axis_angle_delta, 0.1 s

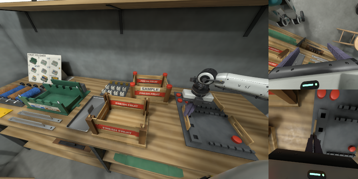R 371 -449 77, 0 0 -100, -55 -83 0, 5. L 381 381 297, 0 0 -100, 0 100 0, 128. Base. Camera 152 -29 527, 75 -27 -60, -34 -94 0

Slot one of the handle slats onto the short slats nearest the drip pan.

right position: 0.6 1.4 3.2; rotation: -0.21 0.98 -0.02 0.1; gripper: 0.0
left position: 0.0 0.0 0.0
base: 0.0 0.0 0.0
